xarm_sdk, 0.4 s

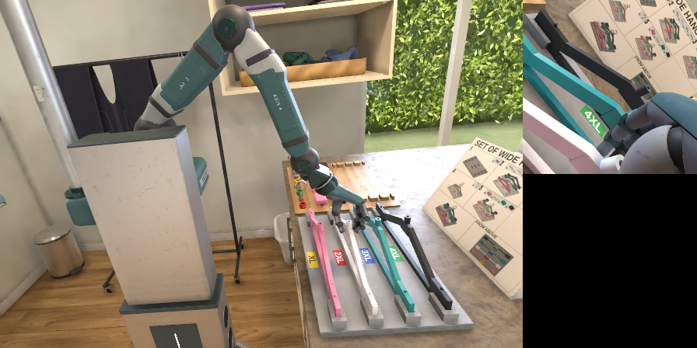R -28 -510 121, -17 0 -99, 4 -100 0, 23, tips 15 28 125, 21 66 126, 4 65 126. Base. Camera -719 -320 603, 92 5 -39, 1 -99 -10
arm.set_servo_cartesian([-28.3, -510.0, 120.9, -179.9, 9.8, 2.4])
arm.set_gripper_position(204)
arm.move_thumb(15.2, 27.6, 125.0)
arm.move_index(21.2, 65.9, 125.8)
arm.move_middle(3.9, 65.3, 125.7)
base.move(0.0, 0.0, 0.0)

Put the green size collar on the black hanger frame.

arm.set_servo_cartesian([-28.4, -510.2, 161.7, -179.9, 9.9, 2.3])
arm.set_gripper_position(203)
arm.move_thumb(15.3, 27.7, 125.0)
arm.move_index(21.3, 65.9, 125.8)
arm.move_middle(3.9, 66.1, 125.7)
